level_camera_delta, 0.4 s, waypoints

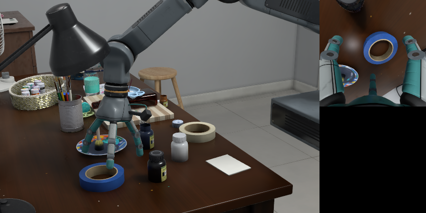R -136 481 1047, -11 98 -16, -83 -18 -53, 142, tips 0 -82 147, 71 41 147, -71 41 147. Camera 544, -1 32 95, 100 3 0

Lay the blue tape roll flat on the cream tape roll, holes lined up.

R485519487504500497500t500500500
